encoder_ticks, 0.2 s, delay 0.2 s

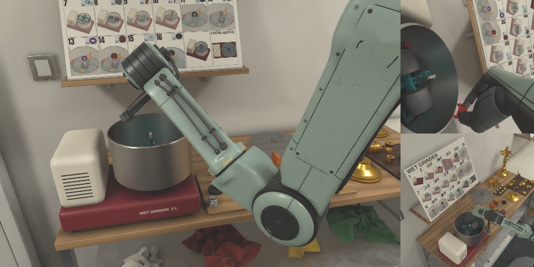R joints 5 9 120 -51 -91 0, 527 -232 279, -22 -60 -77, 81 -56 20, 0, tips 19 42 148, 22 69 150, 8 54 76, -14 52 68. Torso joints 789. Base. Camera 115 381 562, 45 -78 -43, -87 -49 -3
2110,2148,3417,1465,1016,2049,0,19,42,148,22,69,150,8,54,76,-14,52,68,789,0,0,2048

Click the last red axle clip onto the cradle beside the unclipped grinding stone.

2093,2180,3244,1371,985,2278,0,22,61,141,25,51,143,8,53,77,-14,52,68,789,0,0,2048
